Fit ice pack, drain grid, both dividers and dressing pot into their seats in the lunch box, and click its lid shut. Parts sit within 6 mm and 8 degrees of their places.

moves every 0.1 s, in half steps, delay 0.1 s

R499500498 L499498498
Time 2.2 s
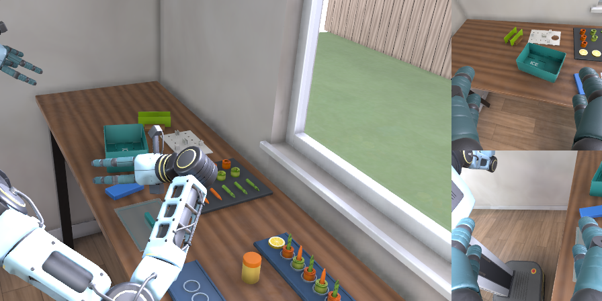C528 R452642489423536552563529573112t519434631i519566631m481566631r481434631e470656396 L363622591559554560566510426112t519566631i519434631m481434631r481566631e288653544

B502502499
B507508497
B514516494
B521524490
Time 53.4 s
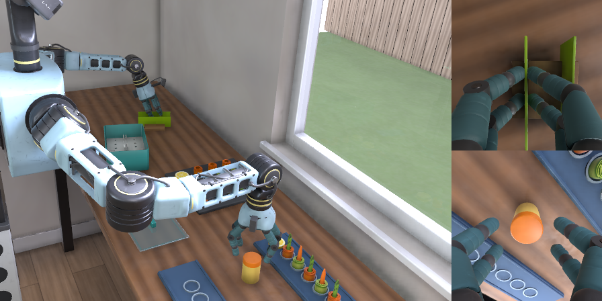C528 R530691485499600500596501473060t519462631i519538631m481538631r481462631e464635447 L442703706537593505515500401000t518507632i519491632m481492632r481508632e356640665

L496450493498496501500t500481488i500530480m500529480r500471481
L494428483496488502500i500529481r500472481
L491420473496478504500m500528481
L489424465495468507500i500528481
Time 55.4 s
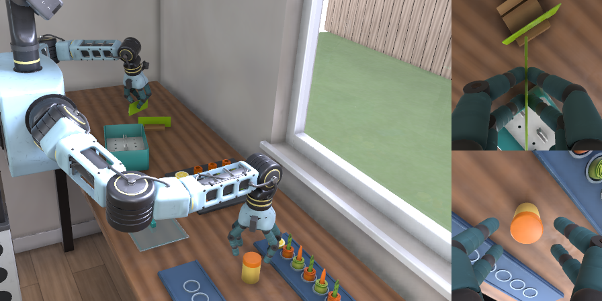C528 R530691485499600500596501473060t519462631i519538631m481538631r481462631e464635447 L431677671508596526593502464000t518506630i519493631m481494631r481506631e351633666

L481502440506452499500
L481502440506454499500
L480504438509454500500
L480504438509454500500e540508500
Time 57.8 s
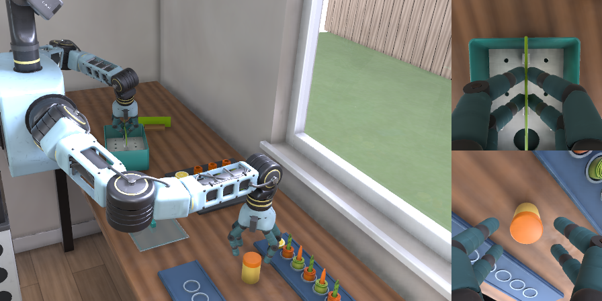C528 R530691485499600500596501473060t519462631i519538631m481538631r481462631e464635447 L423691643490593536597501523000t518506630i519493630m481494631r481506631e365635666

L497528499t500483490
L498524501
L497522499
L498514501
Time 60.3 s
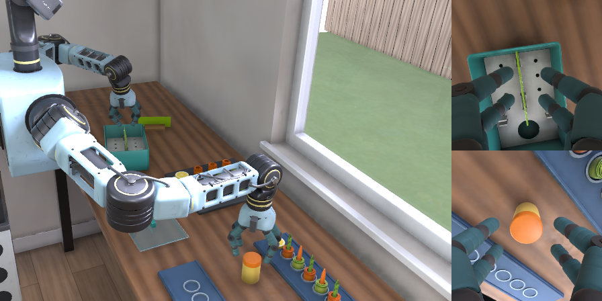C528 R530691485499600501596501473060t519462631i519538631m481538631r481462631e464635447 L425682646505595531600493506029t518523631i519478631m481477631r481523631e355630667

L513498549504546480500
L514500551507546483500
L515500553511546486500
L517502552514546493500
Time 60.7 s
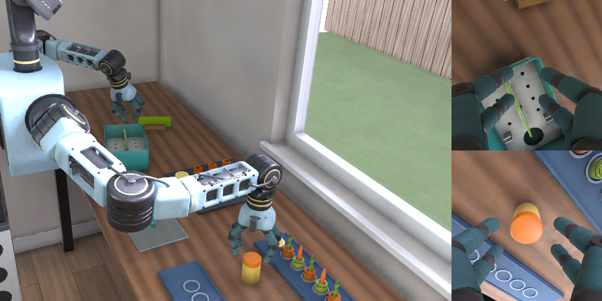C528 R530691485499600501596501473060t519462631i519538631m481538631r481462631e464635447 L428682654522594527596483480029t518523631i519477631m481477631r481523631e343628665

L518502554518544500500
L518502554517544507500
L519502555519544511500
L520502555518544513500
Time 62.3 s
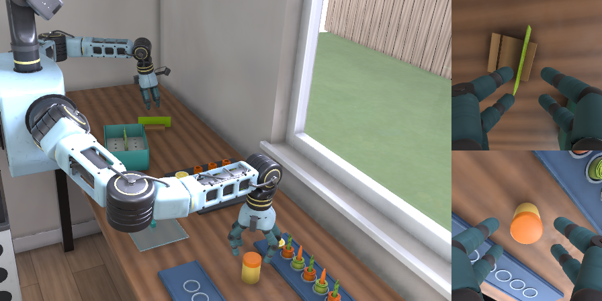C528 R530691485500600500596501473060t519462631i519538631m481538631r481462631e464635447 L441684689510598514534510406029t518523631i519477631m481477631r481523631e359629667

L511542526479528517500
L505550515486520512500
R497500499 L501548506
L498532501
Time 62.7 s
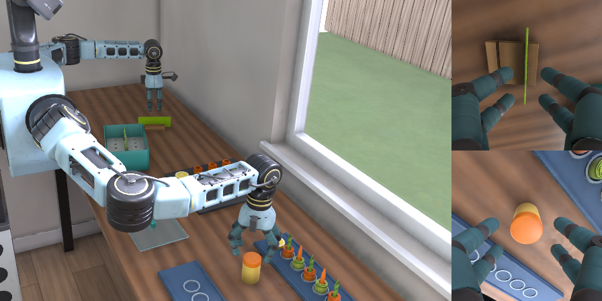C528 R530691485500600500596501473060t519462631i519538631m481538631r481462631e464635446 L443690693501600501517500401029t518523631i519477631m481477631r481523631e370631666

L496516500
hold
L498500501500500500500
hold
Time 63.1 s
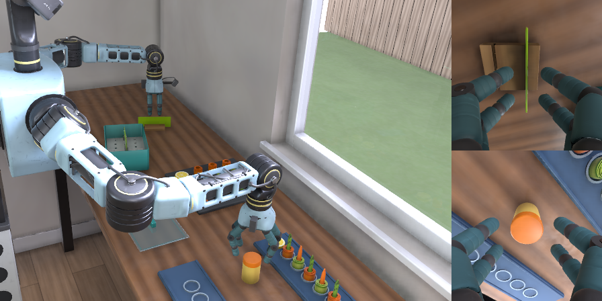C528 R530691485500600500596501473060t519462631i519538631m481538631r481462631e464635446 L443694694500600500515500401029t518523631i519477631m481477631r481523631e371632666

hold
hold
L496514497t500496500i500504500m500505500r500495500
L494528496
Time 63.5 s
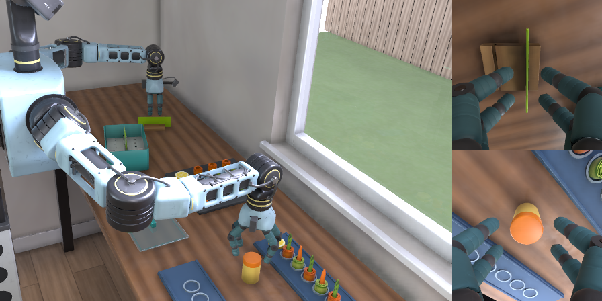C528 R530691485499600500596501473060t519462631i519538631m481538631r481462631e464635446 L443694694500600500515500401029t518523631i519477631m481477631r481523631e372632666

L495538498i500504500m500505500
L497538499t500496500i500504500m500505500r500495500
L497530499i500504500m500505500r500495500
L497520499t500496500i500504500m500505500
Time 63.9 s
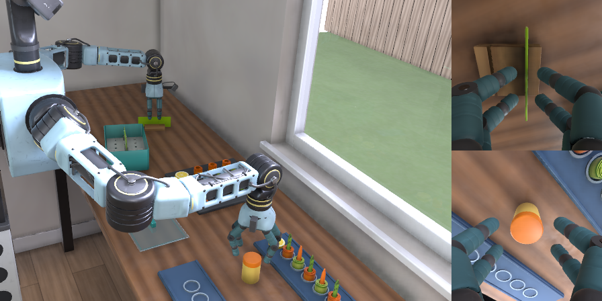C528 R530691485499600500596501473060t519462631i519538631m481538631r481462631e464635446 L442699694500600499515499401020t518518631i519482631m481483631r481518631e372634665

L497510499t500496500i500504500m500505500r500495500
Li500504500m500505500r500495500
Lt500496500i500504500m500505500
Lt500496500i500504500m500505500r500495500
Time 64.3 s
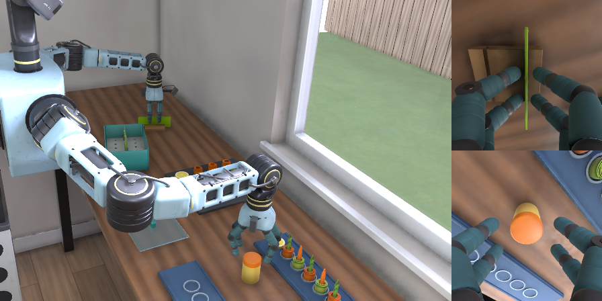C528 R530691485499600500596501473060t519462631i519538631m481538631r481462631e464635446 L442702693500600500515500401011t518514631i519486631m481488631r481512631e372635665

Li500504500m500505500r500495500
Lt500496500i500504500m500505500r500495500
Lt500496501i500504501m500500499r500501500
Li500504500m500500499
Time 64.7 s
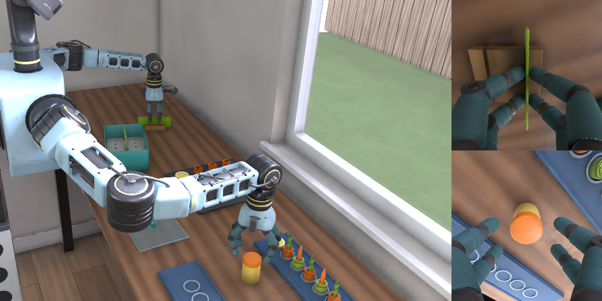C528 R530691485499600500596501473060t519462631i519538631m481538631r481462631e464635446 L442702693500600500515500401002t518509631i519491631m481492632r481508632e372635665

L497490499t500498499i500505498m500508497r500492497
L496474497t500490494i500517490m500520490r500480490
L495452489t500483490i500527483m500529483r500471483
L493430477500498500500t500481489i500528481m500531480r500469480
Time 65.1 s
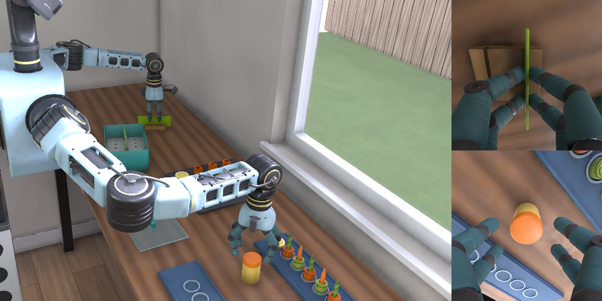C528 R530691485499600500596501473060t519462631i519538631m481538631r481462631e464635446 L442701693500600500515500401000t518508631i519493631m481493631r481508631e372635665

L488416454
L480414429500496500500
L477424404500496500500
L472442385498496501500
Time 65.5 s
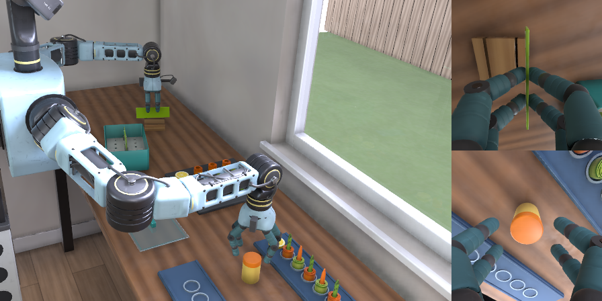C528 R530691485499600500596501473060t519462631i519538631m481538631r481462631e464635446 L441688687501600500516500401000t518507630i519494630m481494631r481507631e367631666

L469460375498494501500
L468476368
L467486367498494501500
L466492365e491496500
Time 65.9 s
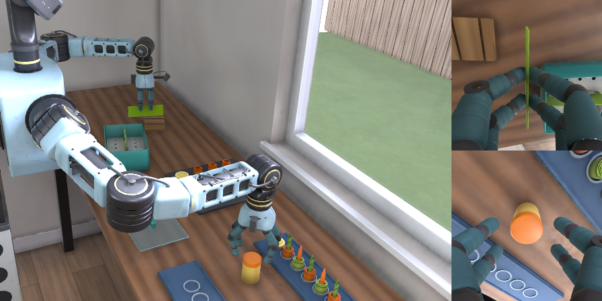C528 R530691485499600500596501473060t519462631i519538631m481538631r481462631e464635447 L437680667501600501519501402000t518507630i519494630m481494631r481507631e360628667

L468496364496494502500e498498501
L468498364e513496500
L469502370496494502500
L471506383
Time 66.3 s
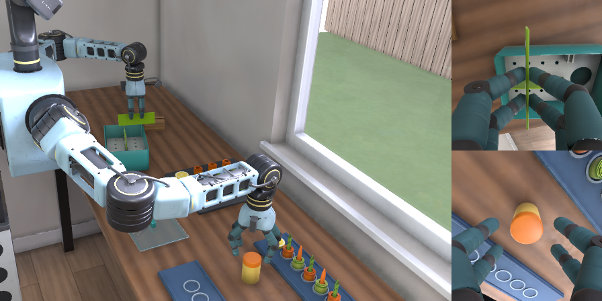C528 R530691485499600500596501473060t519462631i519538631m481538631r481462631e464635447 L432679645501600501522501402000t518507630i519494630m481494631r481507631e358628667

L474510403
L480516429
L487516455
L493510477
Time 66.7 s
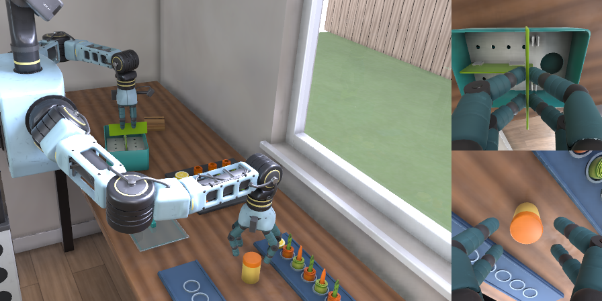C528 R530691485499600500596501473060t519462631i519538631m481538631r481462631e464635447 L428680628500600500523500403000t518507630i519494630m481494631r481507631e362629667

hold
hold
hold
hold
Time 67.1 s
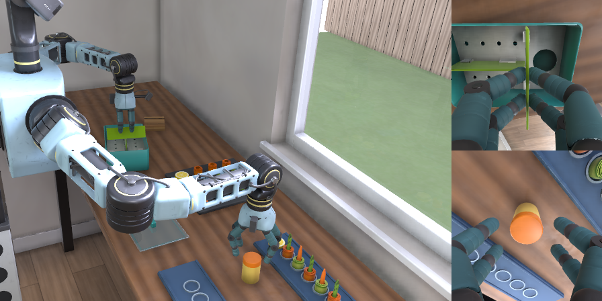C528 R530691485499600500596501473060t519462631i519538631m481538631r481462631e464635447 L428682625500600500523500403000t518507630i519494630m481494631r481507631e363629667

R498512501499500498500t500505500i500495500m500495500r500505500 L496506502503500501500
R496524502 L495512503
R496532502t500505500i500495500m500495500r500505500 L495522503504500503500
R496532500t500505500i500495500m500495500r500505500 L496530502m500529481
R497526499t500505500i500495500m500495500r500505500 L497540499
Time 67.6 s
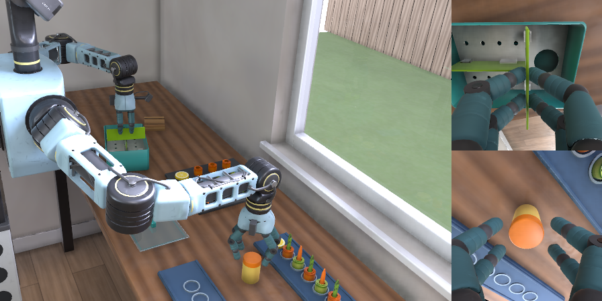C528 R530694485500600500596500473051t519466631i519534631m481534631r481466631e464636447 L427684625499600501523501403000t518507630i519494630m481494631r481507631e364630667

R497518499t500505500i500495500m500495500r500505500 L497544499
Rt500505500i500495500m500495500r500505500 L496544500t500483490m500530480
Rt500505500i500495500m500494500r500506500 L496554504
Rt500505500i500495500m500494500r500506500 L498560510
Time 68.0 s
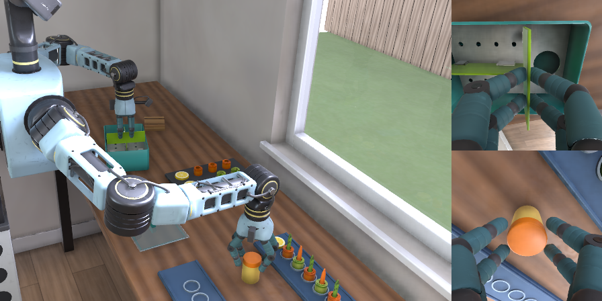C528 R530698484500600501596500473040t519472631i519529631m481529631r481471631e464637447 L427687624499600502523502403000t518508630i519495629m481495630r481508631e364631667

Rt500502500i500495500m500494500r500506500 L499554512i500523486m500526483r500466478
Rt500499500i500495500m500494500r500506500 L497528504
Ri500495500m500494500r500506500 L496528500
Rt500501500i500499500m500498499r500503499 L496528504502500499500
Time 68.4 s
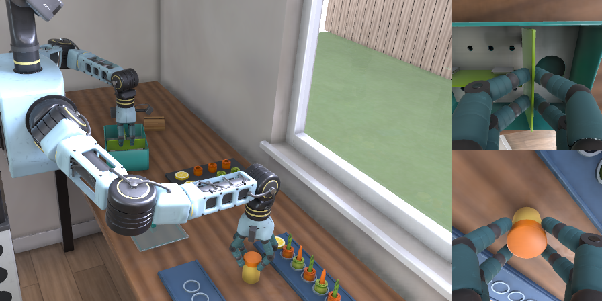C528 R530698485500600500596500473031t519476631i519523631m481522632r481477632e464637447 L428694625499600501523501403000t518510631i519498627m481498628r481510632e364634666

Rt500510498i500487496m500487495r500514495
Rt500518494i500476490m500476489r500525489
Rt500521491i500468484m500469484r500532483 Lt500478488i500520487m500523485
Rt500514495i500477490m500478490r500523490
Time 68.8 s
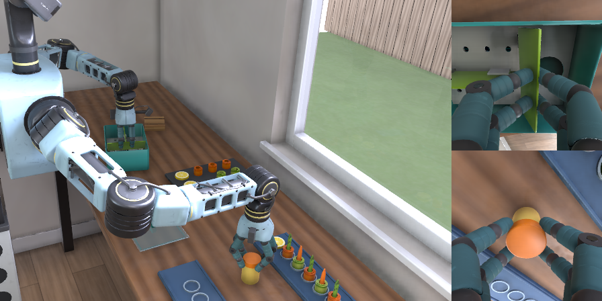C528 R530699484500600500596500473027t519478631i519521631m481519630r481480631e464637447 L428695624499600502523502403000t519512631i519500626m481501626r481512633e364634666

Rt499512496i500478491m500479491r500521491
hold
R498496505
R499494507
R498494510
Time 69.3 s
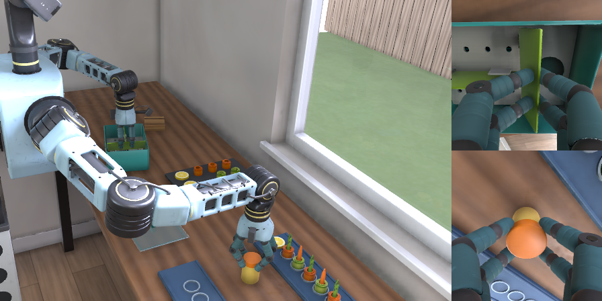C528 R530699484500600500596500473026t519479630i519521631m481519630r481481630e464637447 L428695624499600502523502403000t519512631i519500626m481501626r481512633e364634666

hold
R499496507
hold
hold
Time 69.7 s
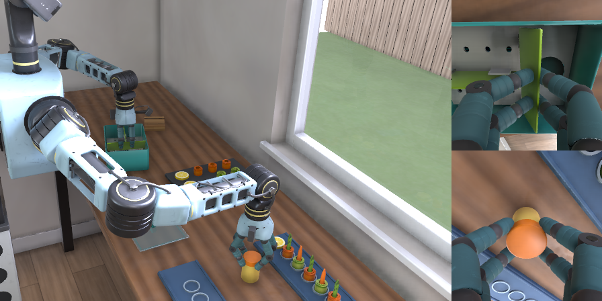C528 R530698485500600500596500473026t519479630i519521631m481519630r481481630e464637447 L428695624499600502523502403000t519512631i519501626m481501626r481512633e364634666

L496510506497500499500
L496498506
L497486504496500497500
L499476503
L498468501
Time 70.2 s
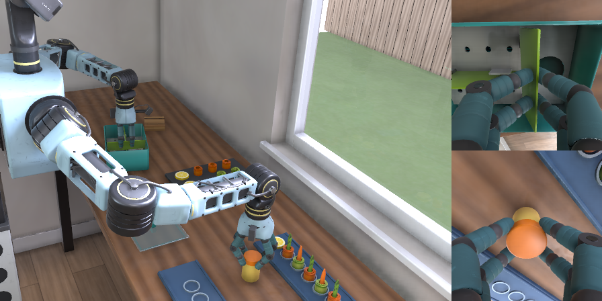C528 R530698486500600500596500473026t519479630i519521631m481519630r481481630e464637447 L428694625500600500523500403000t519512631i519500626m481501627r481512633e363634666

L497468499500500500500
L496478497
hold
hold
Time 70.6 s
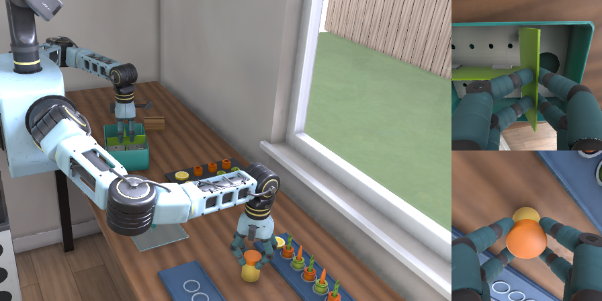C528 R530698485500600500596500473026t519479630i519521631m481519630r481481630e464637447 L428690624500600500523500403000t519512631i519500626m481501627r481512633e363633667

hold
hold
hold
hold
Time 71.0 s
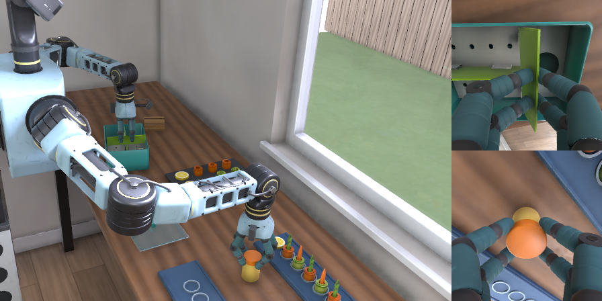C528 R530698485500600500596500473026t519479630i519521631m481519630r481481630e464637447 L428690624500600500523500403000t519512631i519500626m481501627r481512633e364633667

L497500504490500498500
L496500506479500495500
L495502512468500494500
L492504515460500491500
L493508517457502490500
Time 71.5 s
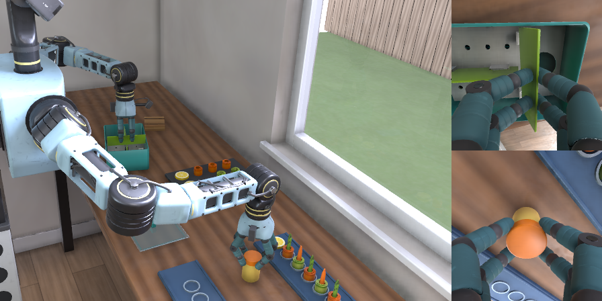C528 R530698485500600500596500473026t519479630i519521631m481519630r481481630e464637447 L428690625502600490523490403000t519512631i519500626m481501627r481512633e359632667

L493510517457502490500
L496510513464500491500
Ri500477490r500520492 L496508509474500493500
L497506504485500496500
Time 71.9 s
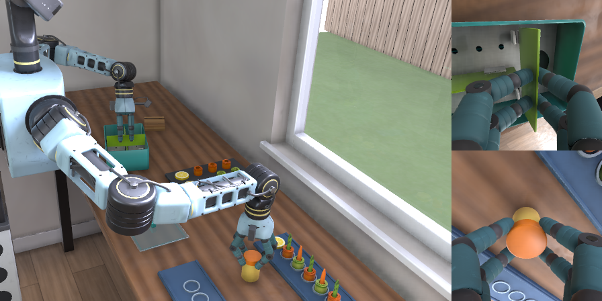C528 R530698485500600500596500473026t519479630i519521631m481519630r481481630e464637447 L427691627507594467521466408000t519512631i519500626m481501627r481512633e350632666

hold
L498502501497500499500
hold
hold
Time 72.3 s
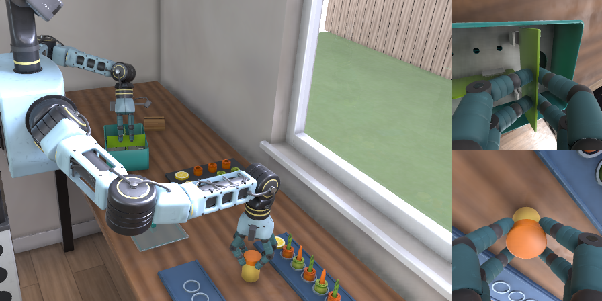C528 R530698485500600500596500473026t519479630i519521630m481519630r481481630e464637447 L427692627508591460520460411000t519512631i519500626m481501627r481512633e348632666

hold
L497502499
L497506499
L497510499
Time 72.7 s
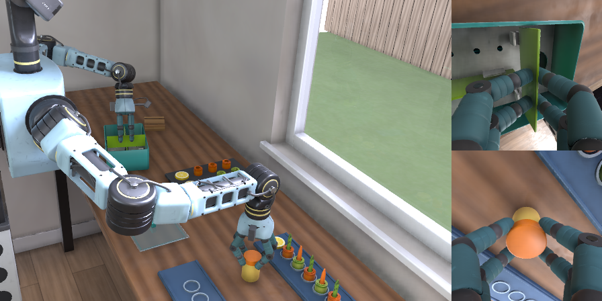C528 R530698485500600500596500473026t519479630i519521630m481519630r481481630e464637447 L427692627508591460520459411000t519512631i519500626m481501627r481512633e348632666

L498514501
L498514501
L498514501
L497516499
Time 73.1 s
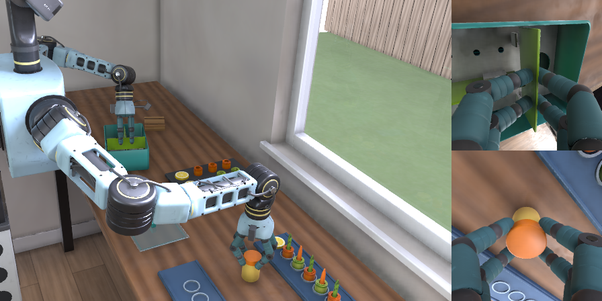C528 R530698485500600500596500473026t519479630i519521630m481519630r481481630e464637447 L427694627508591460520459411000t519512631i519500626m481501627r481512633e348633666

L497518499
L497518499
L497516499
L497514499499500498500
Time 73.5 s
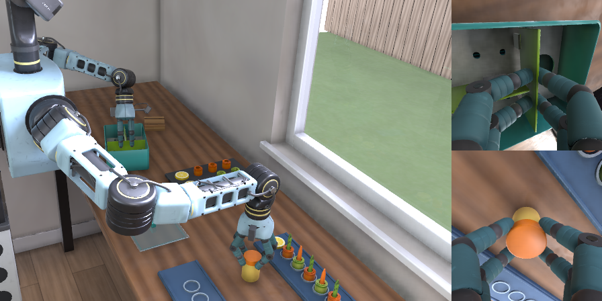C528 R530698485500600500596500473026t519479630i519521630m481519630r481481630e464637447 L427697627508591460520459411000t519512631i519500626m481501627r481512633e349633666

L497510499
L498506501t500478489i500521486m500523484
Ri501477490m501480492r501520492
hold
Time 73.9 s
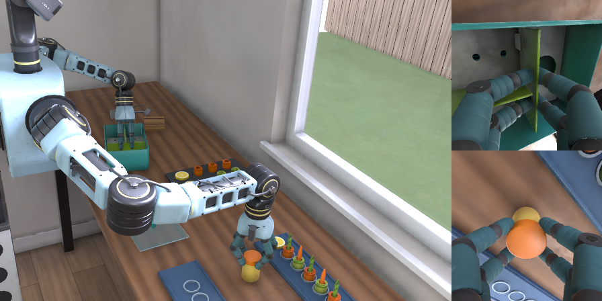C528 R530698485500600500596500473026t519479630i519521630m481519630r481481630e464637447 L427699627509591460520459411000t519512631i519500626m481501627r481512633e349634666

hold
R496480504 Lt500489495i500511494m500512493r500480491
R491460509 L497504499t500500499i500499500m500499500r500499500
R479438526499498498500 Lt500502500i500498500m500498500r500502500
R464428545 L497500499t500503500i500496500m500496500r500504499
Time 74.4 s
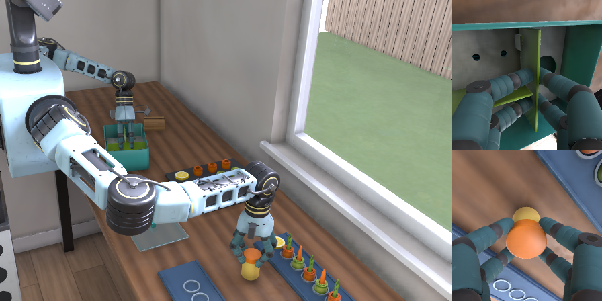C528 R530696486500600500596500473026t519479630i519521630m481519630r481481630e464636447 L427699627509591460520459411000t519513631i519500626m481501627r481513633e349634666

R444430572500494500500t500515495i501474488m501477490r501523490 L497486499t500509500i500487502m500484502r500511498
R429440591501490502500t500517494i501471486m501474488r501526489 L496464500t500523499i500468504m500466503r500523497
R418456605501488502500t499519493i501469484m501471486r501529487 L496440500507498496500t500525499i500465504m500464503r500524498
R415468612501486502500i501469484m501471486r501529486 L497424499514498493500t500516500m500474502r500517499
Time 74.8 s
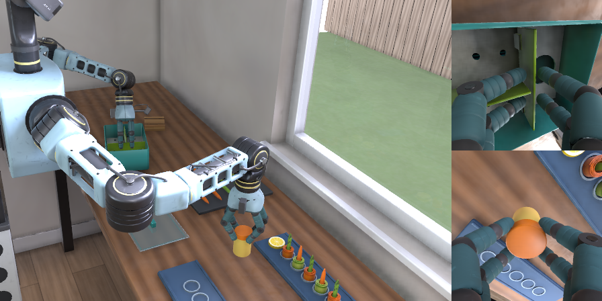C528 R523685496501600500597499476025t519479630i519521630m481518630r481481630e464634446 L427697627509591460520459411021t519524631i519487628m481486629r481524632e348633666

R412478615500486500500i501469484m501472486r501529486 L497422499525496488500i500486501
R410484616501486502500i501469484m501472486r501529486 L499432498532494484500r500503500
R410488616501484502500e536530554 L501444502538494481500
R410488616501484502500e539532565 L504452504541494479500
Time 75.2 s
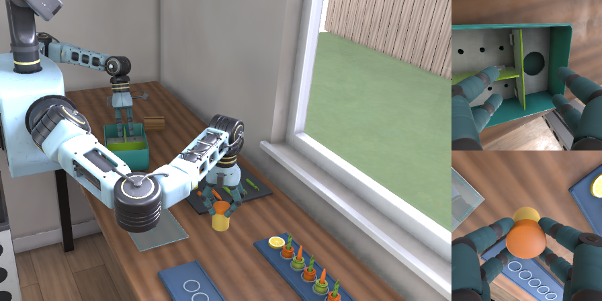C528 R508680515501600499599499484025t519479630i519520630m481518630r481481631e467638451 L427685627515595472520469407062t519540631i519461631m481461631r481540631e345630666

R410490616501484502500e541528573 L517456516540494478500
R410490616503486501500e544512579 L530460525540494478500
R412488615503486501500e545494582 L542464535540494478500
R412488615502484499500e545486591 L546470544541494479500
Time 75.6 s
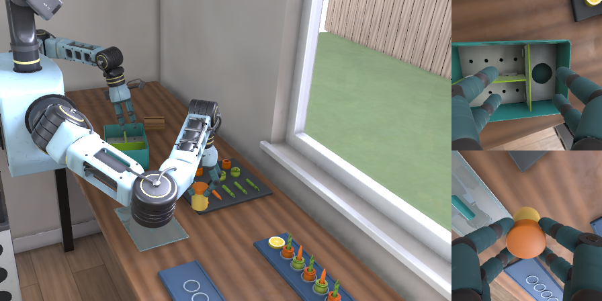C528 R494679534501600500600499492025t519479630i519520630m481518630r481481631e474643463 L430677630527596495521489403063t519540631i519461631m481461631r481540631e346628666

R412488615500484500500e545476603 L550474560537494484500
R412490615501484502500e540466612 L554478576529496490500
R412490615501486502500e532470614 L563480591
R411490613503486501500e522466621 L574482599507498501500
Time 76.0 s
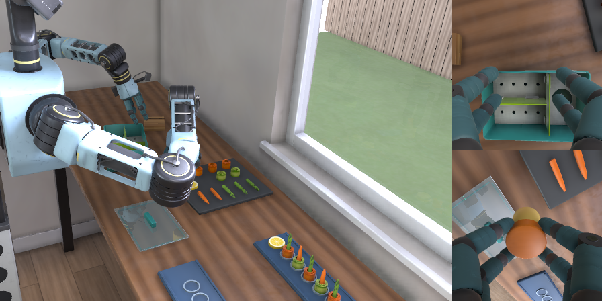C528 R479677554501600500600499501025t519479630i519520630m481518630r481481631e482639480 L438673640536592516524508403063t519540631i519461631m481461631r481540631e351628667

R411488613503484501500e511474626 L583482604502500504500e558496500
R412488615503484501500e499480632 L585484603503500505500e565496501
R412490615503484501500e486488634 L579488595507500501500e562496498
R411490613503486501500 L568494582510498497500
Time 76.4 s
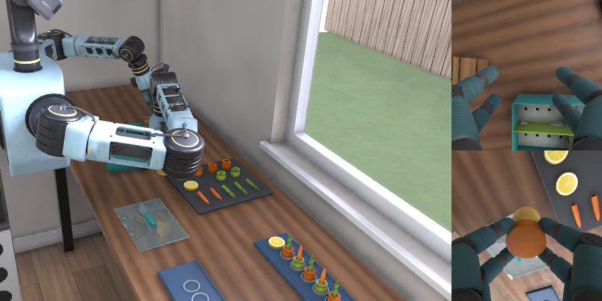C528 R464676573501600500599499510025t519479630i519520630m481518630r481481631e484634501 L452670658534592519524511404063t519540631i519461631m481461631r481540631e359627667

R409490614503486501500 L551506562509498496500
R409490614503486501500 L534514541
R409490614503486501500 L517514521504500498500
R413492613503488501500
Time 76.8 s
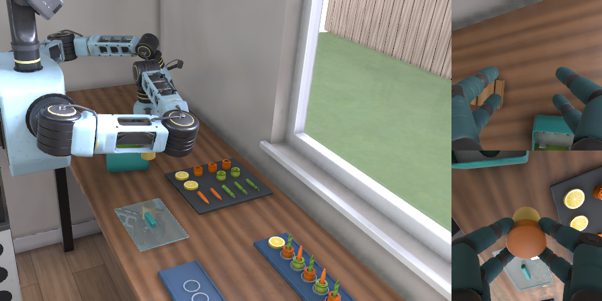C528 R450674593501600500598499518025t519479630i519520630m481518630r481481631e479633523 L461670670534591523525515404063t519540631i519461631m481461631r481540631e367628667

R418496604503492501500
R427502592503494501500
R444508571
R461512548
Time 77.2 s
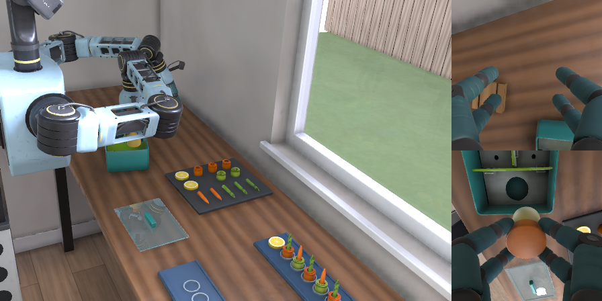C528 R436674611500600500597500524025t519479630i519520630m481518630r481481631e467631542 L462672671534591524525516404063t519540631i519461631m481461631r481540631e367628666

R479510526
R490506512
hold
R497498499502500499500
